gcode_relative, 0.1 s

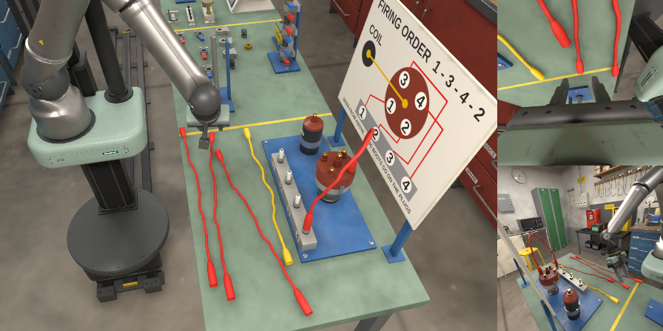R 161 411 63, -49 8 -87, -17 -99 0, 44. Base. Camera 978 342 832, -64 14 -76, 21 98 1

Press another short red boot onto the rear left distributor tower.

G91 G1 X-0.6 Y-0.3 Z-5.0 A-0.2 B0.1 C0.0 S44.4
